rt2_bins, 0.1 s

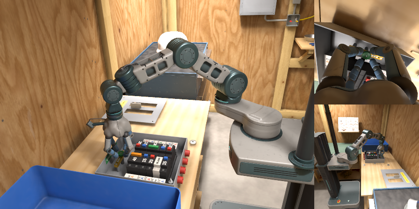R 592 192 70, 0 -1 -100, -42 -91 0, 33, tips 0 -26 157, 26 0 158, 0 26 158, -26 0 158. Base. Camera 202 931 704, 26 -84 -47, -96 -26 -6

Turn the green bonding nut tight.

0 128 128 128 128 129 173 203 128 128 128 128 128 128 128 128 128 128 128 128 128 128 128
